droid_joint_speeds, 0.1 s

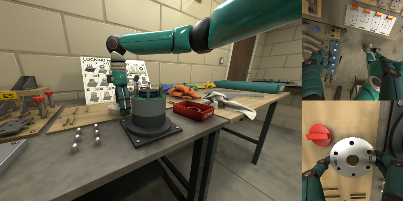R joints 93 59 -69 83 89 -88 -125, 572 -227 882, 0 0 -100, -98 18 0, 101, tips 0 -60 145, 12 58 147, -12 59 146. L joints 28 135 19 85 -44 114 -72, 339 403 1263, 0 0 -100, 0 -100 0, 126, tips 0 75 145, 12 -74 147, -12 -74 147. Torso joints 433. Base. Head -40 15. Camera 175 -60 1018, 74 -62 -26, -64 -77 0

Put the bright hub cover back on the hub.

[0.00, 0.00, 0.00, 0.00, 0.00, 0.00, 0.00, 0.35, 0.000, 0.147, -0.009, 0.000, -0.115, 0.001, 0.000, -0.106, 0.000, 0.00, 0.00, 0.00, 0.00, 0.00, 0.00, 0.00, 0.00, 0.000, 0.000, 0.000, 0.000, 0.000, 0.000, 0.000, 0.000, 0.000, 0.000, 0.000, 0.000, 0.00, 0.00, 0.00]
